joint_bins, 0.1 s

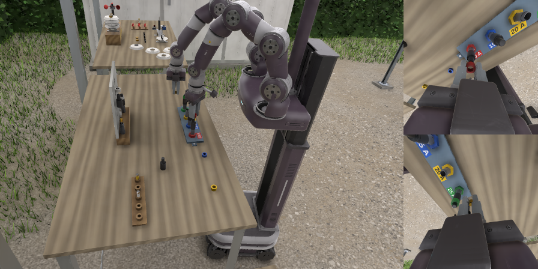R joints -2 22 41 82 -1 35 -88, 458 -178 141, -1 -1 -100, 100 0 -1, 10. L joints -26 16 37 103 0 24 -9, 360 40 141, 0 0 -100, -58 -82 0, 22. Torso joints 816. Base. Camera 386 1118 815, -5 -81 -59, -100 1 8

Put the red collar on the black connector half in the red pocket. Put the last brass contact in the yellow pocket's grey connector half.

128 128 128 128 128 128 128 1 128 130 129 127 128 127 128 0 128 128 128 128
